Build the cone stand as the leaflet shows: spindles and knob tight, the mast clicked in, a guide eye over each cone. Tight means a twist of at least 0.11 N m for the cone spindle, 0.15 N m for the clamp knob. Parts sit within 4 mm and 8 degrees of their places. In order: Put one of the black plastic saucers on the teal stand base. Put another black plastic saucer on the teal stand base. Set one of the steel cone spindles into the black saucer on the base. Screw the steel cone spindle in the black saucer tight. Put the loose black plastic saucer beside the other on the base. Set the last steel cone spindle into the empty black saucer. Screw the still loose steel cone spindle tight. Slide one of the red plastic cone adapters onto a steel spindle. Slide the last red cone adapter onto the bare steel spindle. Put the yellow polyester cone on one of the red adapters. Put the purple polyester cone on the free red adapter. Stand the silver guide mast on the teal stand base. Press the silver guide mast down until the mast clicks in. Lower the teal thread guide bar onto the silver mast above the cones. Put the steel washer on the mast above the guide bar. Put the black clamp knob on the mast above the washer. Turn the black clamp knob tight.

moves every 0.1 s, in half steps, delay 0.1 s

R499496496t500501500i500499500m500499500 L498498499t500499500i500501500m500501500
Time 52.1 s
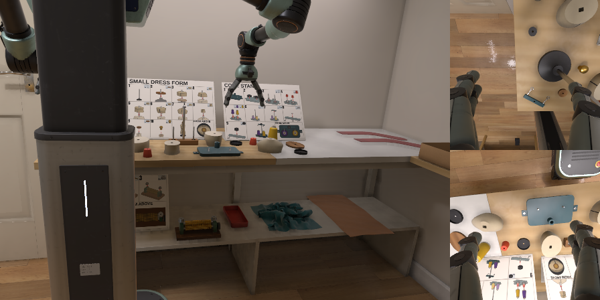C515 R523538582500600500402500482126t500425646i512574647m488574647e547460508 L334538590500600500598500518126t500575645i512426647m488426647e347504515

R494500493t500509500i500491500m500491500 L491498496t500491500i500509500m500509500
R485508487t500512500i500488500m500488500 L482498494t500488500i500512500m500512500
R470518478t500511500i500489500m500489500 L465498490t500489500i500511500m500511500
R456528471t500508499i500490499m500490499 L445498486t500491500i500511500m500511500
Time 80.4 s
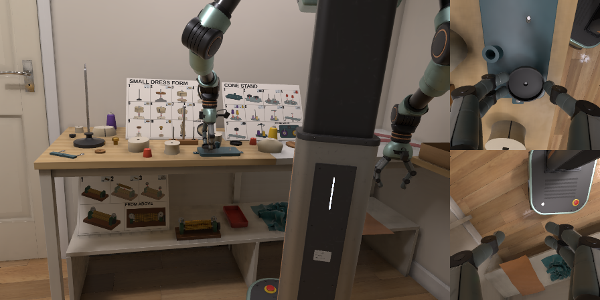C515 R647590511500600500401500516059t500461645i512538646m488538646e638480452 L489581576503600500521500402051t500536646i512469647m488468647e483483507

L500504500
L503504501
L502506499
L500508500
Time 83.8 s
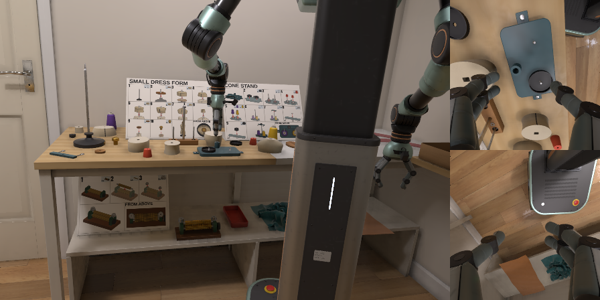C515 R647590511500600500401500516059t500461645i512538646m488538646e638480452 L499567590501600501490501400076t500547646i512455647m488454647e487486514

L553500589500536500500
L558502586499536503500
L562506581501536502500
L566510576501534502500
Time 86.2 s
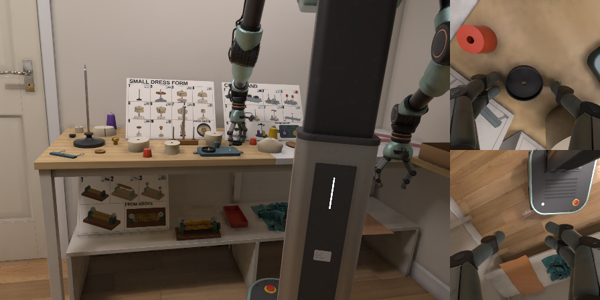C515 R648590511500600500401500516059t500461645i512538646m488538646e638480452 L519588621500600500446500416075t500547646i512455647m488454647e518489553

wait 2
Lt500495500i500505500m500505500
hold
Lm500505500
Lt500496500i500505500m500505500
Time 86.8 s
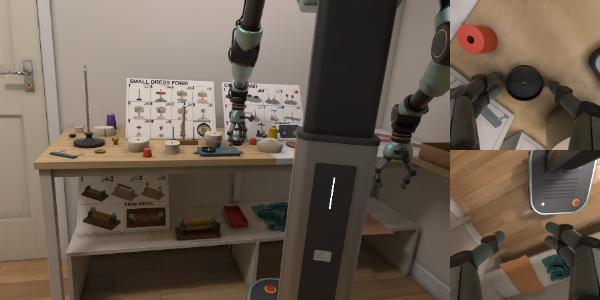C515 R648590511500600500401500516059t500461645i512538646m488538646e638480452 L519588622500600501446501416068t500543646i512457647m488458647e518489553

L501500497t500496500i500505500m500505500
Lt500495500i500505500m500505500
Lt500495500i500505500m500505500
Lt500495500i500505500m500505500
Lt500495500i500505500m500505500
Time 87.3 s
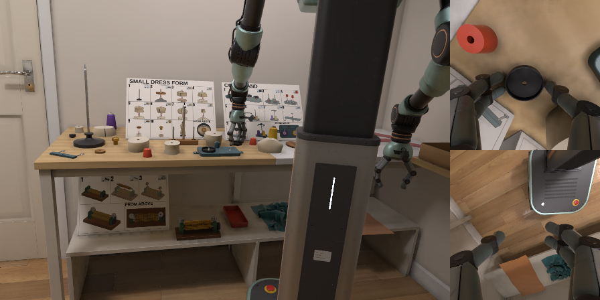C515 R648590511500600500401500516059t500461645i512538646m488538646e638480452 L519588621500600500446500416056t500537646i512463646m488464647e518489553

Lt500495500i500505500m500505500
Lt500495500i500505500m500505500
Lt500500499i500505500m500499500
Lt500496499i500502500m500502500
Lt500492498i500504499m500505499
Lt500487498i500507499m500509499
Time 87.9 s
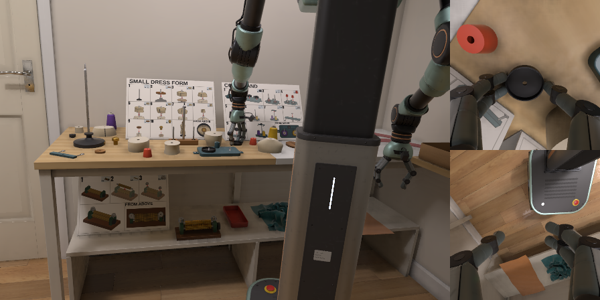C515 R648590511500600500401500516059t500461645i512538646m488538646e638480452 L519588621500600500446500416052t500535645i512466646m488466646e518489553

Li500508499
Lt500488498i500509499m500510499
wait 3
L499496498
L499492498
L500488500
L501482497
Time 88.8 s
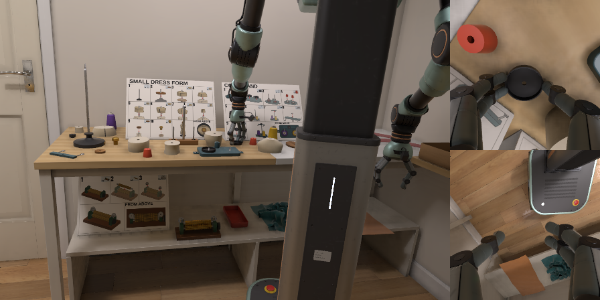C515 R648590511500600500401500516059t500461645i512538646m488538646e638480452 L519587622500600500446500416051t500534645i512466647m488466647e518490552

L500476496
L498468489500504500500
L496466479500506500500
L492472458500508500500
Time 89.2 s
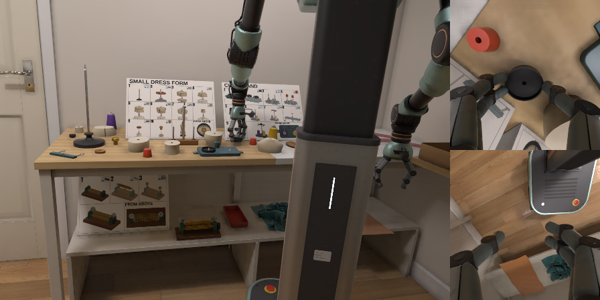C515 R648590511500600500401500516059t500461645i512538646m488538646e638480452 L519582620500600500444500417051t500534645i512466647m488466647e516492546

L490482440500510500500
L488488422499514498500
L482488407499516498500
L480488403502516499500
